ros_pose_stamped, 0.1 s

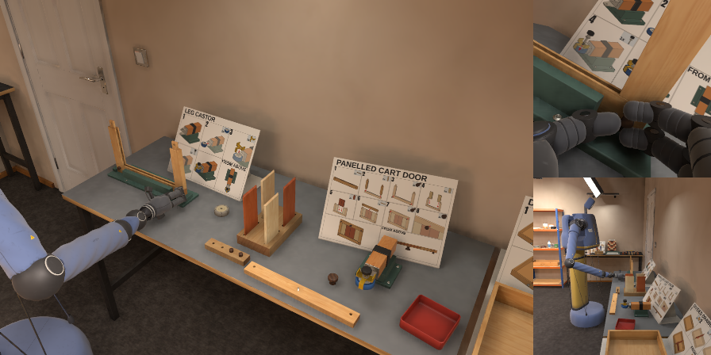R 767 -74 37, 80 57 -18, 59 -71 38, 0, tips 0 -13 158, 15 10 159, -15 8 158. Base. Camera 319 -1587 1101, 42 73 -54, 86 -51 -2
pose: {position: {x: 0.7672, y: -0.0745, z: 0.0375}, orientation: {x: -0.669, y: -0.376, z: -0.637, w: 0.071}}
gripper: {position: 0.0000}
thumb: {thumb_x: 0.0000, thumb_y: -0.0131, thumb_z: 0.1577}
index: {index_x: 0.0152, index_y: 0.0104, index_z: 0.1589}
middle: {middle_x: -0.0152, middle_y: 0.0079, middle_z: 0.1581}
base: {forward: 0.0000, left: 0.0000, turn_left: 0.000}

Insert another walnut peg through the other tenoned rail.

pose: {position: {x: 0.7673, y: -0.0745, z: 0.0361}, orientation: {x: -0.673, y: -0.365, z: -0.637, w: 0.085}}
gripper: {position: 0.0174}
thumb: {thumb_x: 0.0000, thumb_y: -0.0205, thumb_z: 0.1589}
index: {index_x: 0.0152, index_y: 0.0194, index_z: 0.1599}
middle: {middle_x: -0.0152, middle_y: 0.0199, middle_z: 0.1601}
base: {forward: -0.0001, left: 0.0000, turn_left: 0.000}
